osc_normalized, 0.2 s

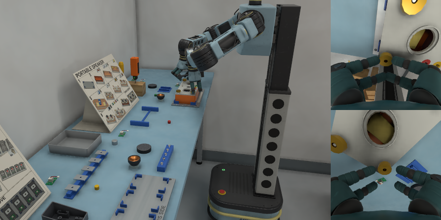R 430 -118 68, 8 -11 -99, 78 63 -1, 35, tips 19 -25 110, 19 26 110, -19 25 109, -19 -25 109. L 315 112 65, -14 -3 -99, 20 -98 0, 18, tips 19 17 108, 19 -18 108, -19 -5 107, -19 5 107. Base. Camera 149 1610 597, 20 -90 -39, -98 -22 -1

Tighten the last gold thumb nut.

[0.024, 0.049, -0.002, 0.000, -0.001, 0.675, 0.38, 0.000, 0.000, 0.000, 0.000, 0.000, 0.000, 0.000, 0.000, 0.000, 0.000, 0.000, 0.000, 0.008, 0.055, -0.001, -0.002, -0.002, -0.688, 0.94, 0.000, 0.000, 0.000, 0.000, 0.000, 0.000, 0.000, 0.000, 0.000, 0.000, 0.000, 0.000, 0.000, 0.000, 0.000]
